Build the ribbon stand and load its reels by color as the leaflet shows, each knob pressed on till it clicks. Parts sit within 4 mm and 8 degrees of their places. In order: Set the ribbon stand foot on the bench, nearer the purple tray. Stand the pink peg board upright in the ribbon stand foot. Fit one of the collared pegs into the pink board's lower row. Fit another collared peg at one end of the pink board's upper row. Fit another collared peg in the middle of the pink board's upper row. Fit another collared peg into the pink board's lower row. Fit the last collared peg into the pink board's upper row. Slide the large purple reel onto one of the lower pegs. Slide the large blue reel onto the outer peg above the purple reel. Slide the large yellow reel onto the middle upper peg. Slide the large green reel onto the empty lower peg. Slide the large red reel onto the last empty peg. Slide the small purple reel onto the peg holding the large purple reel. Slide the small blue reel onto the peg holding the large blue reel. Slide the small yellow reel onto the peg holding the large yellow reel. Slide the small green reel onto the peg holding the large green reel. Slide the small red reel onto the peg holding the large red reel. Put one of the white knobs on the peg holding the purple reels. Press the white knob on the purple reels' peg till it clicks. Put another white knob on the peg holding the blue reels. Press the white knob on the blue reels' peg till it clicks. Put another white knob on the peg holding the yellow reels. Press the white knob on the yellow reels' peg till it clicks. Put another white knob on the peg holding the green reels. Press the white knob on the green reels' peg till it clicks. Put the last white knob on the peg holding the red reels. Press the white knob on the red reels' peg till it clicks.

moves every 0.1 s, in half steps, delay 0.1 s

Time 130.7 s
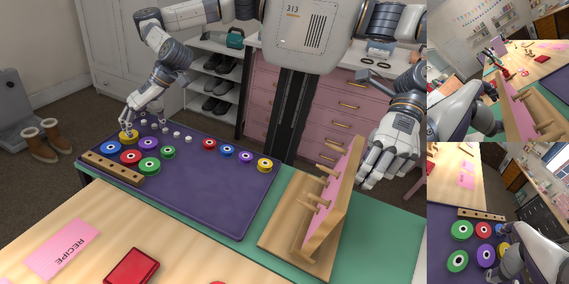C537 R453615415501600500411501455078t515500624i524593626m506593625r490540566l479539559e444566504 L575591350474595482545529585046t515484624i523423625m507423625r490460566l479461559e677534400

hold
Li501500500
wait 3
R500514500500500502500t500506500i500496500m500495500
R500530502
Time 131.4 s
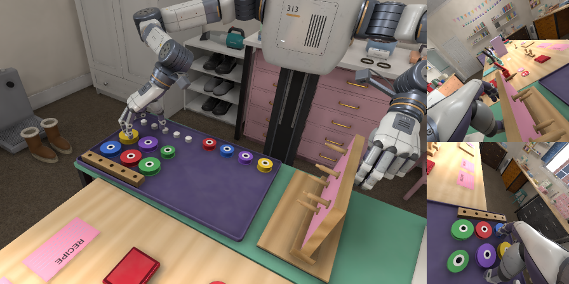C537 R453615415501600500411500455078t515500624i524593626m506593625r490540566l479539559e445567505 L575591350474595482545529585046t515484624i524423625m507423625r490460566l479461559e677534400

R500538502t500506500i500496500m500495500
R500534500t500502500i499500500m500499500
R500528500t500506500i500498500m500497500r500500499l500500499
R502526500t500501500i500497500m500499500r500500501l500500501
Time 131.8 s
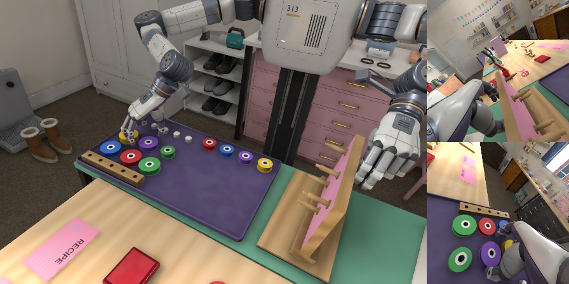C537 R453622415500600500411500455068t515506624i523589626m506588625r490540566l479539559e445569505 L575591350474595482545529585046t515484624i524423625m507423625r490460566l479461559e677534400

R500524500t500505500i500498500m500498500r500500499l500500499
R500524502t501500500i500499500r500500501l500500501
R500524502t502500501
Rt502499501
